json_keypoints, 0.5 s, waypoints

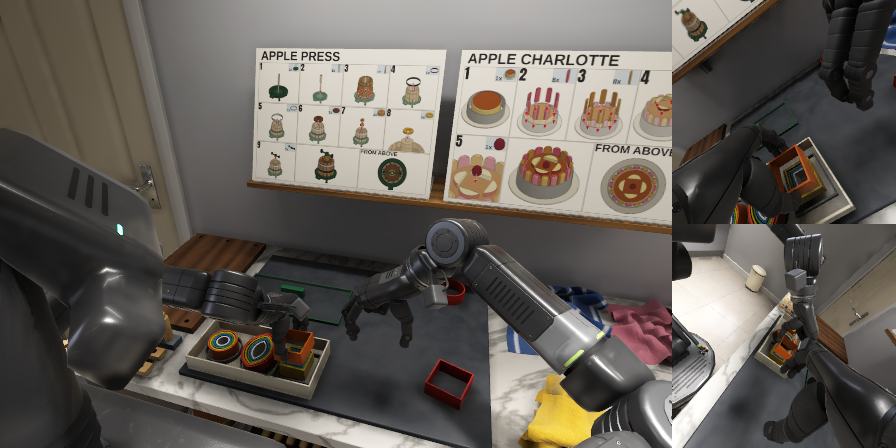R 431 -139 1006, 0 0 -100, 0 100 0, 71, tips 15 4 124, 24 89 125, 7 90 125, -10 41 66, -21 39 59. L 438 28 942, 5 -11 -99, -100 1 -6, 54, tips 14 -11 124, 23 -80 125, 6 -81 125, -10 -43 56, -22 -42 51. Base. Camera -76 -231 1505, 83 27 -48, 30 -95 -2
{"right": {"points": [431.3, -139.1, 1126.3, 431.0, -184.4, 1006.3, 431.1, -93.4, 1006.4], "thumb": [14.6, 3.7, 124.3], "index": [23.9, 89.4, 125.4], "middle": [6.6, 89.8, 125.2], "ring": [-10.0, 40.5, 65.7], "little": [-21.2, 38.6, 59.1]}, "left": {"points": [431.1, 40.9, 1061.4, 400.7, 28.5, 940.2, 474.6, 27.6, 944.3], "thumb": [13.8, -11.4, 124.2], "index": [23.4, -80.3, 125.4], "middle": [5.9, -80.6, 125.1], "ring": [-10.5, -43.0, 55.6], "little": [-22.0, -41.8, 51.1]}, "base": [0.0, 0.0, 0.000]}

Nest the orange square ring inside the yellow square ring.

{"right": {"points": [431.3, -139.1, 1126.3, 431.0, -184.3, 1006.3, 431.1, -93.4, 1006.4], "thumb": [14.7, 3.7, 124.3], "index": [23.8, 89.3, 125.3], "middle": [6.5, 89.9, 125.2], "ring": [-10.0, 40.6, 65.4], "little": [-21.6, 39.1, 58.3]}, "left": {"points": [430.1, 41.5, 1052.3, 407.2, 28.0, 931.6, 466.0, 27.3, 934.9], "thumb": [14.3, -29.5, 122.2], "index": [22.8, -71.3, 124.6], "middle": [6.3, -72.3, 123.6], "ring": [-10.7, -43.3, 55.2], "little": [-21.3, -40.9, 51.8]}, "base": [-0.1, -0.1, 0.000]}
